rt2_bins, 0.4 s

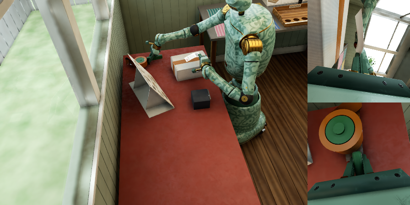R 726 -254 29, 54 7 -84, 14 -99 0, 22. L 352 1 188, 11 -99 0, 1 1 100, 0. Base. Camera 665 1627 1353, 3 -72 -70, -99 6 -11

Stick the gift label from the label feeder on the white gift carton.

0 128 128 125 128 128 128 228 128 128 128 128 128 128 255 128 128 128
